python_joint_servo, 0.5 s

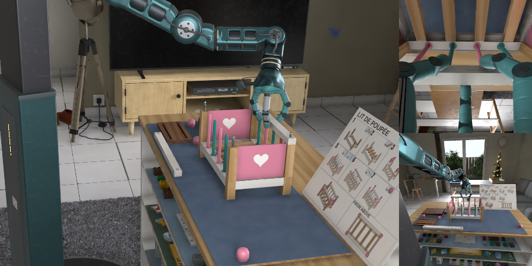R joints 35 56 36 -38 -97 -80, 504 -376 185, 6 -1 -100, 74 68 3, 49, tips 0 -33 152, 28 16 152, -28 16 152. Torso joints 745. Base. Camera -617 -1673 795, 52 77 -36, 84 -54 4
arm.servo_j([0.613, 0.980, 0.626, -0.661, -1.694, -1.392])
arm.gripper.move(0.049)
arm.move_thumb(0.000, -0.033, 0.152)
arm.move_index(0.028, 0.016, 0.152)
arm.move_middle(-0.028, 0.016, 0.152)
torso.move(0.745)
base.move(0.000, 0.000, 0.000)

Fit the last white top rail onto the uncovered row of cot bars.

arm.servo_j([0.612, 0.948, 0.751, -0.675, -1.760, -1.460])
arm.gripper.move(0.053)
arm.move_thumb(0.000, -0.035, 0.152)
arm.move_index(0.031, 0.017, 0.152)
arm.move_middle(-0.030, 0.018, 0.152)
